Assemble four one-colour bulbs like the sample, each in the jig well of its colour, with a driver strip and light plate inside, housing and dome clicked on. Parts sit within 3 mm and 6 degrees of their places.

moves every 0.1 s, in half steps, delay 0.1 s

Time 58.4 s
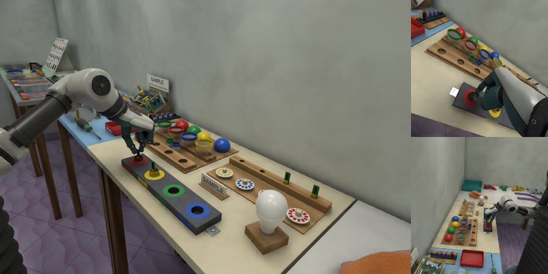C523 R457578408497600508580498561000t515535624i516554626m507544569r490541562l479540556e396560330

Rt500498500i500502500
Rt500496500i500504500
Rt500494500i499509499m500500501r500500501l500500501
Rt500496500m500500503r500500502l500500502
Rt500501500i499504499m500500502
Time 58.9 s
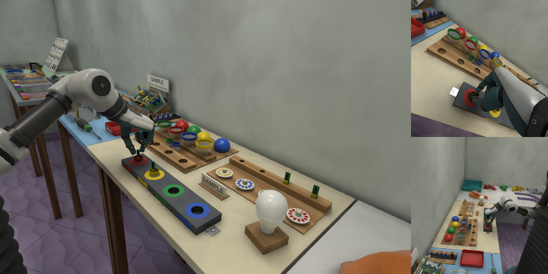C523 R457578408497600508580498561004t515532624i516557626m507544569r490541562l479540556e396560330

Rm500500502r500500502l500500502
R500496500t500502500m500500502r500500502
R501490498
R500484496m500500502l500499501
R501478494
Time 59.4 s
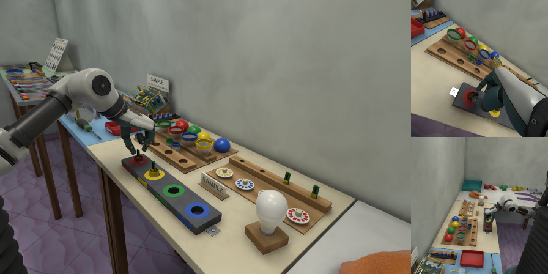C523 R457578408497600508580498561007t515531624i515563625m507544573r491540565l479540559e396559329

R499476493
R500476496
R497478497
R498484499
R498488499
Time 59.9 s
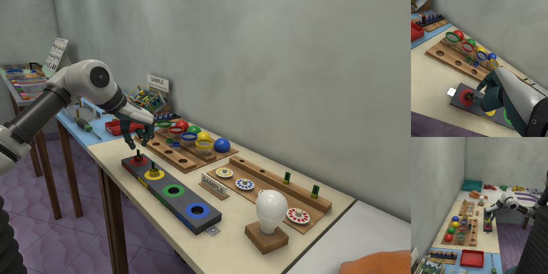C523 R458573407497600508580498561007t515531624i515563625m507544574r490540566l479539559e398559329

hold
hold
hold
Rt500499501i500502501
Rt500490502i500513503m499501511
Rt500475502i503527502m498510532
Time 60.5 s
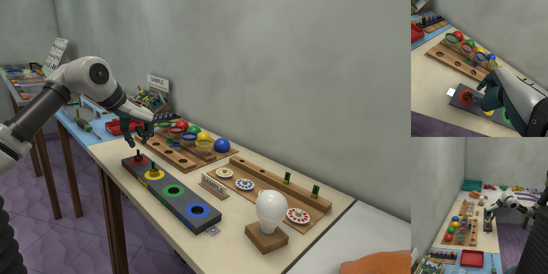C523 R458571407497600508580498561009t515530625i515565626m507544575r490540566l479539559e399559329

Rt500464499i506531499m498541546
Rt500468496i507529496m499553537
Ri506517497m502549516
Rm502527502
hold
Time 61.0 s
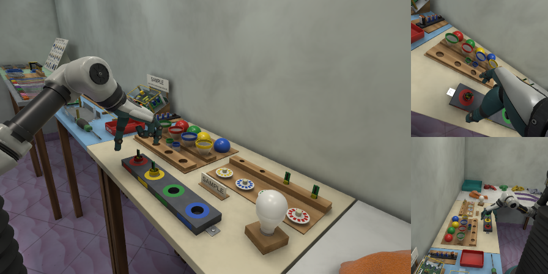C523 R458571407497600508580498561096t515490623i523605624m506600626r490540566l479539559e399559329

hold
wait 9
R500492509500498500500t500506502i500496501m500496500
R506488520498494499500t500511502i500488501m500488500
R514488539498486499500
R521492557496480498500i500493499m500489500
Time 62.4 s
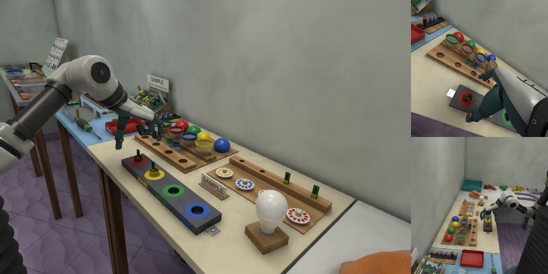C523 R458571408497600508579498562091t515494624i524598627m506601626r490540566l479539559e400559331

R531496579496474498500t500504500i500499499m500495500
R536498597496468498500t500504500i500497500m500496500
R541500607497464497500t500504500i500498500
R542502610497462497500t500502500i500499500
R540504609498464495500t500503500i500499500m500498500r500500498l500500498
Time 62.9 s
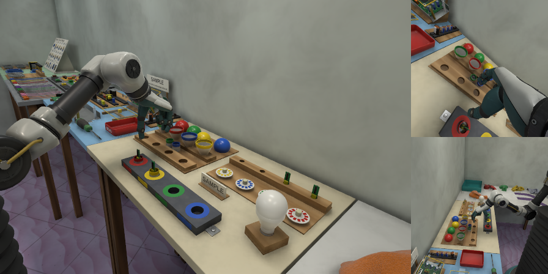C523 R466570428497600503562499579072t515502625i524590626m506590626r490540566l479539559e410555349

R539504605498466495500t500501500i500500499m500499500r499500500l501500500
R532506591498470495500t500503500i500499500m500498500r500500499l500500499
R527508573500474496500t500500499m500501500r500500501l500500501
R516510548501482498500t500499500m500501500r500500501
R508512527501488498500t500499500
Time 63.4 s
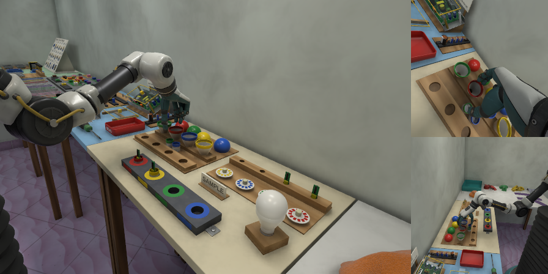C523 R476573452499600500538501593068t515505624i524589625m506589626r490540565l479539559e419543370

R501508512
R498504504
hold
hold
hold
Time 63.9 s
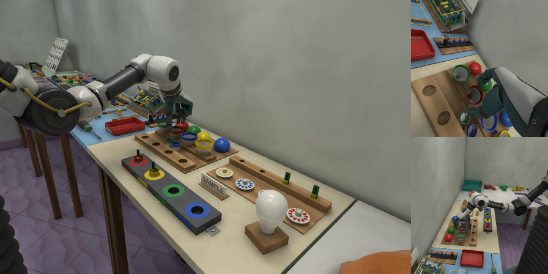C523 R478575455500600500533500595070t515504624i524589626m506590626r490540566l478539559e420540373

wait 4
R497496497
hold
hold
hold
R501502503t500505500i500496500m500495500
R503510503
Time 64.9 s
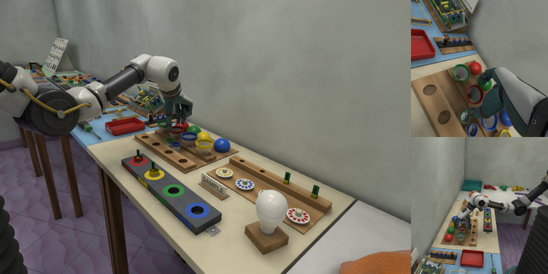C523 R478575455500600500533500594069t515504624i524589626m506589626r490540566l478539559e420541372

R501514503t500505500i500496500m500495500
R500514500t500505500i500496500m500495500
R498508499i500496500m500495500
Rt500504500i500495500m500495500
Rt500504500i500495500m500495500
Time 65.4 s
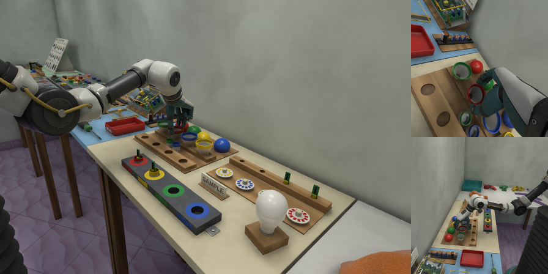C523 R478579456500600500533500594054t515512624i524581626m506581626r490540566l478539559e421540373

Rt500504500i500495500m500495500
Rt500501500i500499500m500499500
Rt500506500i500498500m500498499r500500499
R496492498t501512498i499496499m500495498r500500497l501500497
R496488498t501516498i499493499m500493498
R498478499t501514498r500500497
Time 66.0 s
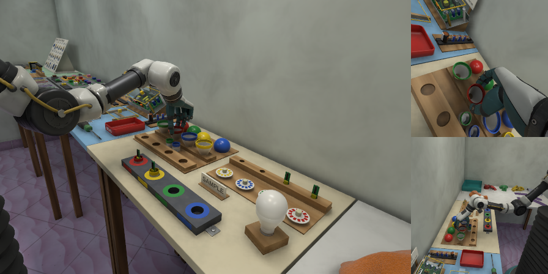C523 R478579456500600500533500594049t515514624i524578626m506578625r490540565l479539559e421541372

R497470497t501515498i500492499m500492498r500500497l501501497
R491460481504498502500
R483458460507494505500r500500497l500500498
R475460432508492506500i499492499r500501497l500500498
R470464415510492507500
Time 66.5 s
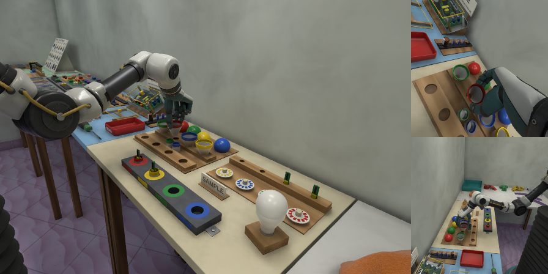C523 R477572452499600502531498595048t515514624i524578625m506578625r490540560l479540554e421542369

R464472402512492507500
R463476399511490509500r499501498l500501499
R461478394511490509500
R462478396511490509500
R461482400510490511500t500515498m500492499r500501499l500501499
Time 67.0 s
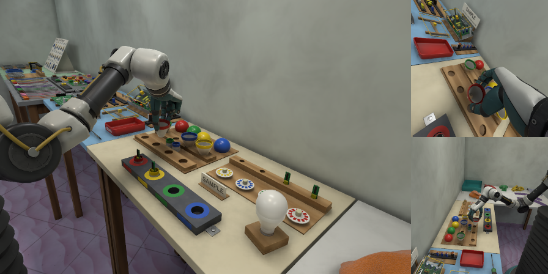C523 R470566432493599511525491596048t515514624i524578625m506577625r490542557l479540552e427549338

R463484405510490511500
R468488418509492508500
R473494436508494508500
R480504461504496506500
R488512482
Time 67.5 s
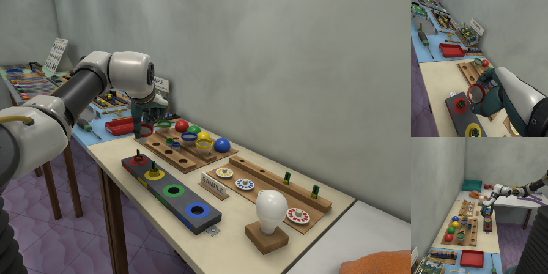C523 R461562409486597519519484597048t515514624i524578625m506577626r490542556l478542551e442530299

R495510496501498503500
R497506501
hold
hold
hold
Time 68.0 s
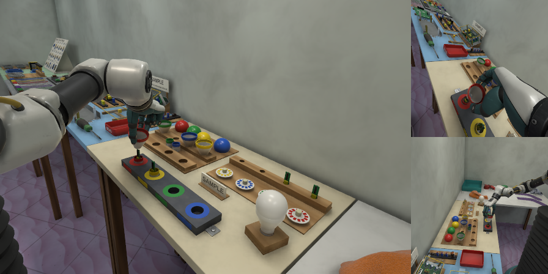C523 R459564405483596520517483597048t515514624i524578625m506577626r490542556l478542551e444525294

hold
R499498502
hold
R500500504
Rt502515498
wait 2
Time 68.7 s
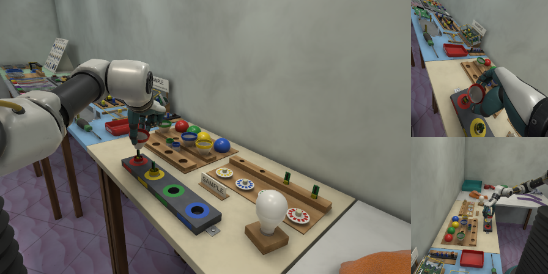C523 R459565406483596520518483597048t515514624i524578625m506577626r490542556l478542551e444526295

R497502501499500497500
R497506501
R497508503499500497500
hold
R496502505
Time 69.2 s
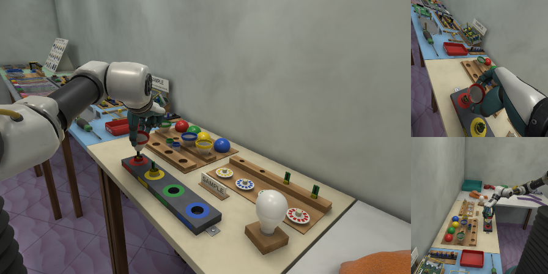C523 R459566406484597519517483597048t516514624i524578625m506577626r490542556l478542551e442528296

R496500505
R493500506
R493500506
R493500506497500497500
R495500507494500493500
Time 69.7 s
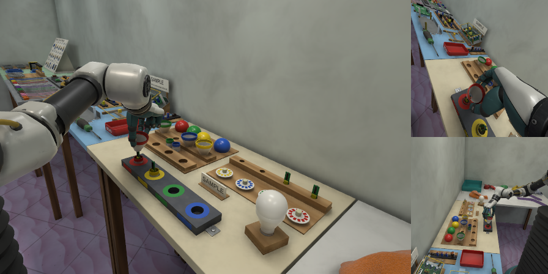C523 R458567407484597519517484597048t516514624i524578625m506577626r490542556l478542551e440532297

R494502508489500491500
R492504508487500490500
R492510508488500488500
R492514508488500488500
R493516506
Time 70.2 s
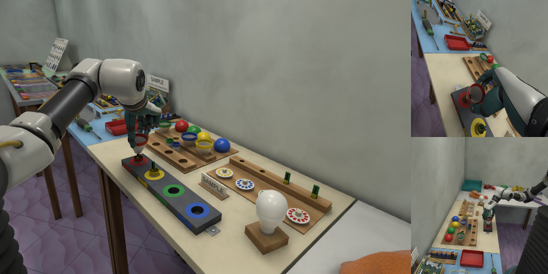C523 R458569408491599511516490598048t516514624i524578625m506577626r490542556l478542551e433542305

R496514505
R498510504498500499500
R499506502
R499502502
hold
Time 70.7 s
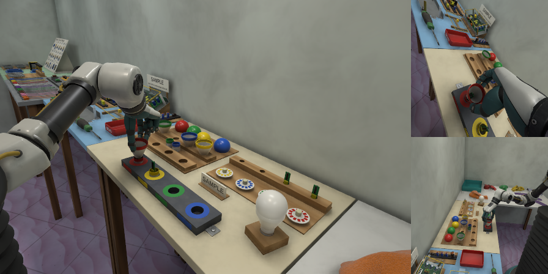C523 R457572408495600507516494598048t516514624i524578625m506577626r490542556l478542551e427547310

R498498499
R500498496t500515498
R498500495
R498500495498500499500
R498500499497500497500
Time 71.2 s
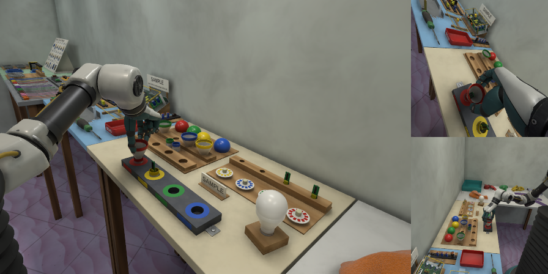C523 R458573407495600507516494598048t515514624i524578625m506577626r490542556l478542551e427546309

R497500503495500496500
R494500508493500495500
R493502510493500495500
R493502510492500492500
R495502507492500492500
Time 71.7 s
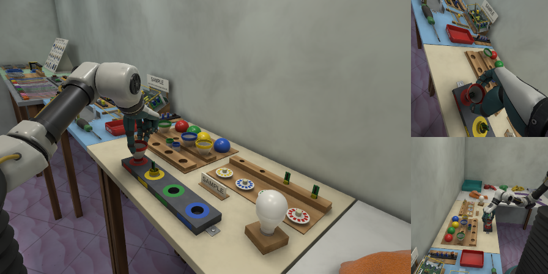C523 R457574408498600503516498599048t515514624i524578625m506577626r490542556l478542551e424550314

R496500505493500495500
hold
hold
hold
hold
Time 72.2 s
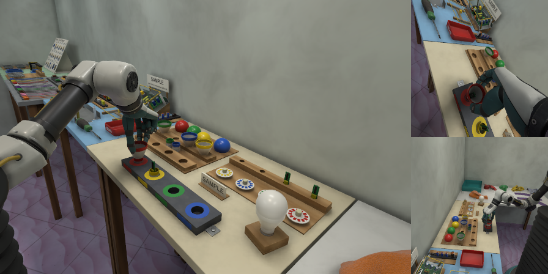C523 R457574409501600499516501599048t515514624i524578625m506577626r490542556l478542551e420552319

Rt500511499i499494500m500494499
R497496501t500504500i500498500m500498500
R497492501t500499500i500501500m500501500
R497488501t500497500i500503500m500503500
R497480501t500495500i500505500m500505500
R497474501t500492500i500509500m500510500r500500503l501498502
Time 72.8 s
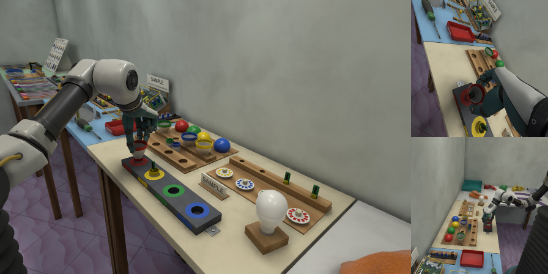C523 R457573409501600499516501599053t515512624i524580626m506580626r490542556l478542551e420552319

R497470501t500495500i500506500m500507500r500499504l501497503
R497474501t500498500r500500505l500498505
R497482501r500500504
Rr500500503l500500502
Rr500500502l501500502
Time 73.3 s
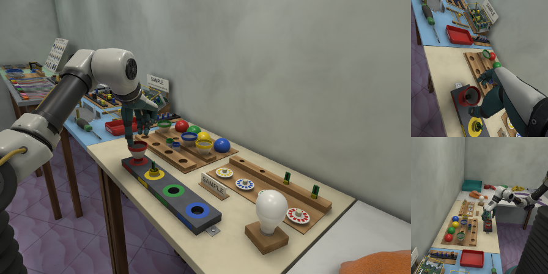C523 R457568409501600499516501599066t515506624i524587626m506588626r490542562l478539556e423551319

Rr500500502
Rl501500502
R500496504t500511500i500490500m500489500r500498502l500500502
R506492511t500504500i499499500m500498499
R512492527t500503500i500498500m500496500
R520496544t500503500i500495500m500496500
R529504563i500496500m500495500
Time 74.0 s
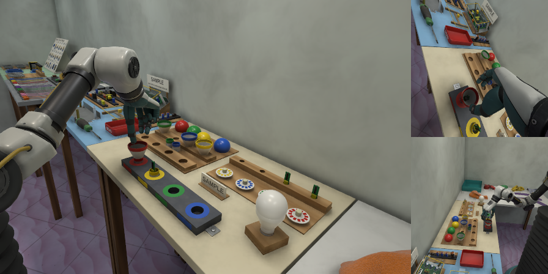C523 R458567411501600499516501599056t515512625i524583626m506583625r490540566l479539559e423551323

R538510578t500504500i500495500m500496500
R544516589502500501500t500503499i500498499m500497499
R544520594t500508499i499494499m500495499r500501498l500501498
R543520586t500502500i500498500m500499500r500500501l501500500
R536518572t500499500i500501500m500502500r500500501
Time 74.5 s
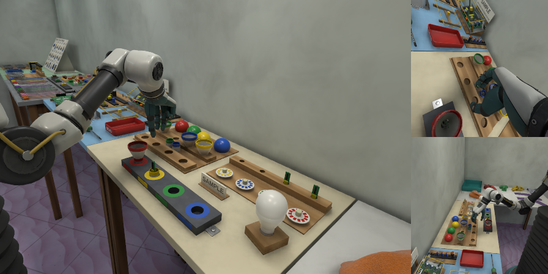C523 R468571430500600500516500599042t515518624i524576625m506575625r490540565l478539559e422551346

R525516552l500500501
R514516532t500498500
R507514514
R502506505
hold
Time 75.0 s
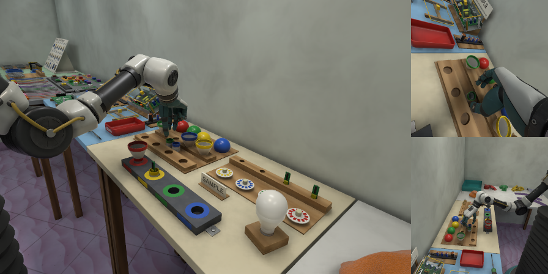C523 R474576442500600500516500599045t515517624i524577625m506577625r490540566l478539560e423546359

R498498499
R496498498
hold
hold
hold
